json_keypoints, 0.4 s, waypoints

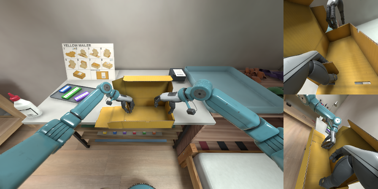R 475 -120 1013, 6 10 -99, 53 84 11, 66, tips 15 6 125, 21 87 125, 4 88 125. L 535 82 918, -23 -14 -96, -46 89 -2, 5, tips 15 -35 125, 21 -53 126, 5 -55 124. Base. Head 0 42. Camera 133 0 1429, 74 0 -67, 0 -100 0
{"right": {"points": [467.2, -131.3, 1132.3, 451.6, -156.0, 1008.2, 497.5, -83.7, 1018.0], "thumb": [15.2, 6.3, 124.6], "index": [21.0, 87.4, 125.5], "middle": [4.2, 87.6, 125.3]}, "left": {"points": [563.3, 99.3, 1033.5, 529.5, 93.1, 917.9, 540.8, 71.2, 918.4], "thumb": [15.1, -34.5, 124.5], "index": [20.9, -53.4, 126.5], "middle": [4.7, -55.1, 123.7]}, "base": [0.0, 0.0, 0.000], "head": [-0.001, 0.734]}

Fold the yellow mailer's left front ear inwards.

{"right": {"points": [490.8, -77.7, 1071.8, 466.5, -114.5, 952.2, 513.9, -42.3, 951.5], "thumb": [15.2, 6.7, 124.6], "index": [20.9, 87.3, 125.5], "middle": [4.3, 88.2, 126.1]}, "left": {"points": [563.4, 99.3, 1033.1, 520.7, 110.0, 917.1, 549.6, 54.1, 918.4], "thumb": [15.0, -17.1, 124.3], "index": [20.9, -74.3, 125.5], "middle": [3.7, -78.5, 125.1]}, "base": [0.1, 0.0, 0.000], "head": [0.001, 0.735]}
